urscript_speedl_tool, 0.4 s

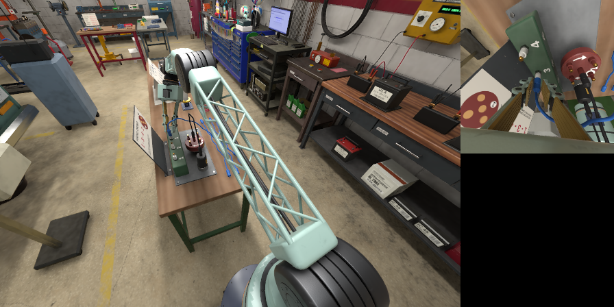R -358 621 808, -10 82 -56, 99 0 -16, 27. Camera 1585, 0 72 70, 100 0 0

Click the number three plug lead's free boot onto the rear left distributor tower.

speedl(in_tool([-0.001, 0.003, -0.035, 0.00, 0.00, 0.00]), a=5)
rq_move(216)
